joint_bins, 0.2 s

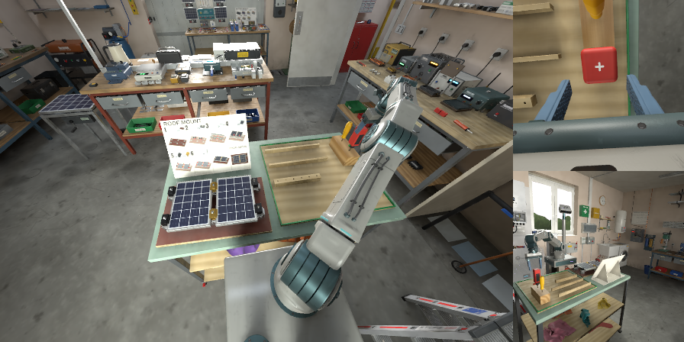R joints 51 59 16 36 -5 77 -43, 594 -499 236, 22 1 -98, 0 -100 -1, 69. Torso joints 610. Base. Camera 0 137 738, 64 -11 -76, -17 -99 0

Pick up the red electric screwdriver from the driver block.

125 137 127 119 127 128 129 160 128 128 128 128
